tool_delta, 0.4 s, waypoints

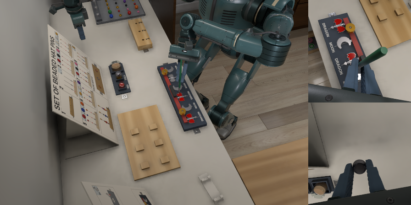R -341 724 975, -1 100 0, -37 0 93, 24. L 77 741 711, -17 82 -55, -96 0 30, 7. Base. Camera 843, -2 78 63, 100 3 0

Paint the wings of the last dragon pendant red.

R500500500500500500494 L508506502499500500493 B500500500
